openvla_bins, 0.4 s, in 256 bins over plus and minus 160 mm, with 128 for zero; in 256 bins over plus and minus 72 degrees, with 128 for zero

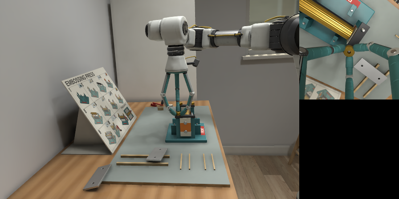R 102 45 919, 6 97 23, -11 23 -97, 16, tips 0 -15 199, 13 8 199, -12 7 199. Base. Camera 379, -6 -97 -23

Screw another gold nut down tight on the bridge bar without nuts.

128 128 128 128 127 128 34 128 122 129 134 132 129 121 132 129 128 128 128
